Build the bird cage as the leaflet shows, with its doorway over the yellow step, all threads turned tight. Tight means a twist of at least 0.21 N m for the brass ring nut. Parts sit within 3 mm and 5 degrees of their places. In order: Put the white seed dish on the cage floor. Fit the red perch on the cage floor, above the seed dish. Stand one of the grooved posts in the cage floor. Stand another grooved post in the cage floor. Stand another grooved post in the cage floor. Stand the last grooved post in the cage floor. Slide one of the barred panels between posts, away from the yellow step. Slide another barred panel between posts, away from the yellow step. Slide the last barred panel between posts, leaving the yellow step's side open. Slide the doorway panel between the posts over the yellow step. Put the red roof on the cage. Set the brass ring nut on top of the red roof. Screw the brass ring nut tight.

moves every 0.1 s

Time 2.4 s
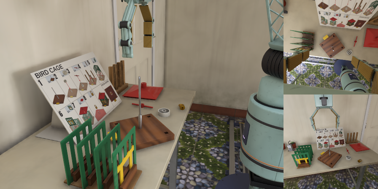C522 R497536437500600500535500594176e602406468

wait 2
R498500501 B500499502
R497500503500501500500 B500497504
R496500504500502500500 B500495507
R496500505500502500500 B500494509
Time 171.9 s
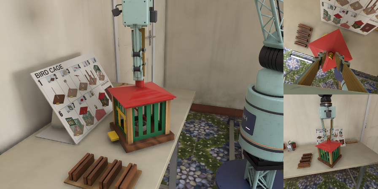C522 R497554441500600500510500600039e594418484

R500499500500461500500
R500499500500461500500
R500500500500461500500
R500501500500461500500
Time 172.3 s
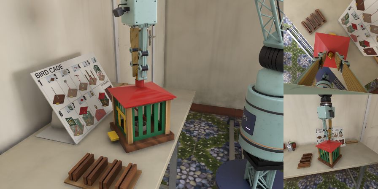C522 R497554441500600500459500591039e594418484

R500500500500461500500
R500499500500462500500
R500500500500461500500
R500500500500461500500
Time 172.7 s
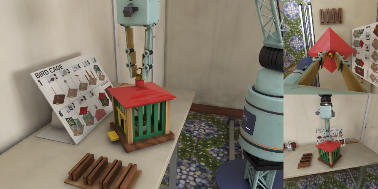C522 R497554441500600500411500546039e594418484

R500500500500461500500
R500500500500461500500
R500500500500461500500
R500500500500461500500
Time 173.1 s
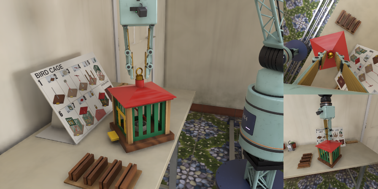C522 R497554441500600500401500488039e594418484

R500500500500461500500
R500500500500462500500
R500500500500461500500
R500500500500461500500
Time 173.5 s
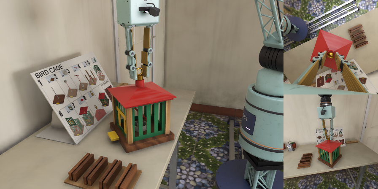C522 R497554441500600500425500434039e594418484

R500500500500462500500
R500500500500468500500
R500500500500475500500
R500500500500486500500
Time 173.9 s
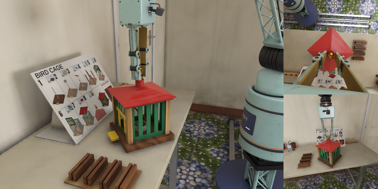C522 R497554441500600500460500408039e594418484

hold
hold
R500500500500501500461
hold
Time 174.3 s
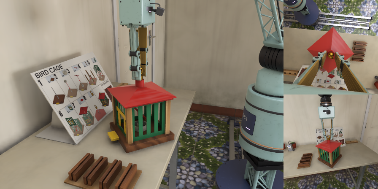C522 R497554441500600500461500408038e594418484

hold
hold
hold
hold
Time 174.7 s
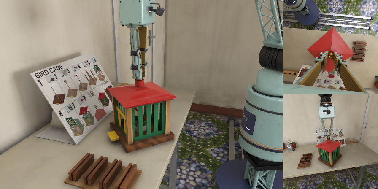C522 R497554441500600500461500408024e594418484

R500500500500503500500
R500500500500516500500
R500500500500531500500
R500500500500538500500
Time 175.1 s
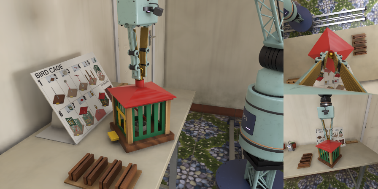C522 R497554441500600500434500425024e594418484

R500500500500538500500
R500500500500538500500
R500500500500538500500
R500500500500538500500
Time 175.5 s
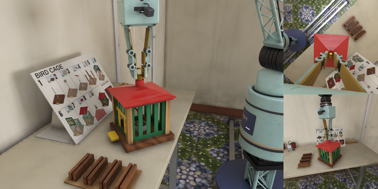C522 R497554441500600500404500473024e594418484

R500500500500539500500
R500500500500539500500
R500501500500538500500
R500501500501538500500
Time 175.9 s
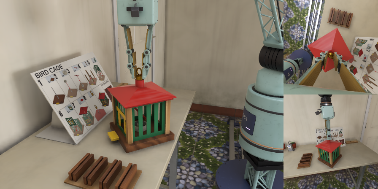C522 R497554441500600500405500531024e594418484

R500501500501539500500
R500501500500538500500
R500501500500538500500
R500501500500539500500
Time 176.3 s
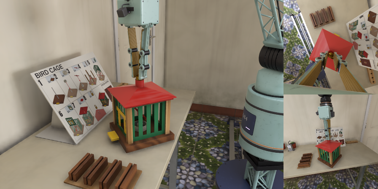C522 R497554441500600500438500579024e594418484

R500501500500539500500
R500501500500538500500
R501501500500538500500
R501501500500538500500
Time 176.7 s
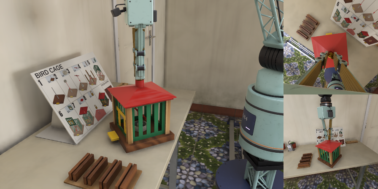C522 R497554441500600500492500600024e594418484

R501501500500539500500
R500501500500539500500
R500501500501538500500
R500501500501538500500
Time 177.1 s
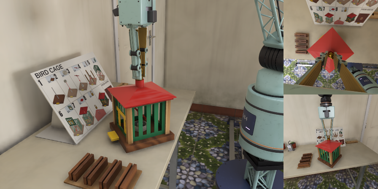C522 R497554441500600500548500587024e594418484

R501501500500538500500
R501502500500539500500
R500502500501539500500
R500502500501538500500
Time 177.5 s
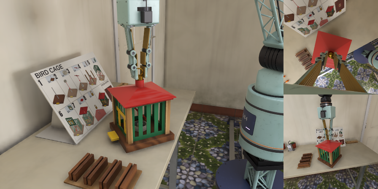C522 R497554441500600500589500546024e594418484

R500502500500538500500
R500502500500539500500
R500502500500538500500
R500502500500533500500
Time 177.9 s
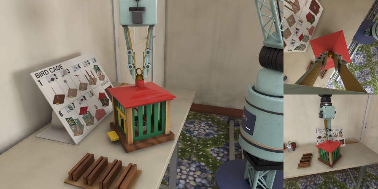C522 R497554441500600500600500492024e594418484

R500502500500526500500
R500502500500515500500
hold
hold
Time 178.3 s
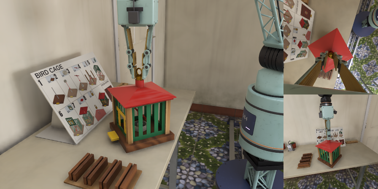C522 R497554441500600500597500475024e594418484

R500502500500501500520
hold
hold
R500500500500501500500
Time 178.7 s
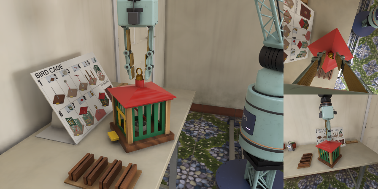C522 R497555441500600500597500474045e594418484

R500497500
R500488500
R500476500
R500465500
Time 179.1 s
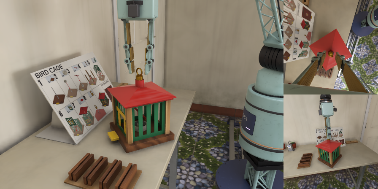C522 R497548441500600500597500474045e596417485

R500458500
R500456500
R500459500
R499467499
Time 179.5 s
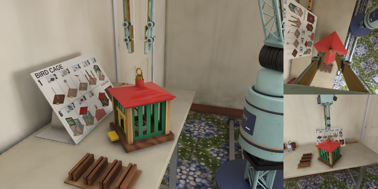C522 R497529441500600500597500474045e601414487

R500475499
R500488500
R500497500
hold
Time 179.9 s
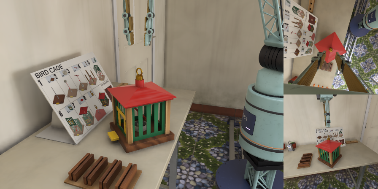C522 R497525441500600500597500474045e603413488

hold
hold
hold
hold
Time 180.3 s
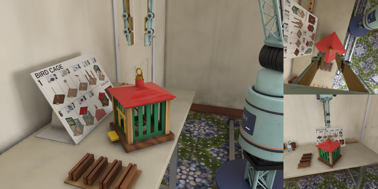C522 R497525441500600500597500474045e602413487

hold
hold
hold
hold
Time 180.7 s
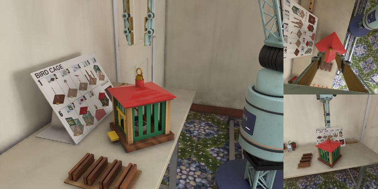C522 R497525441500600500597500474045e602413487

done
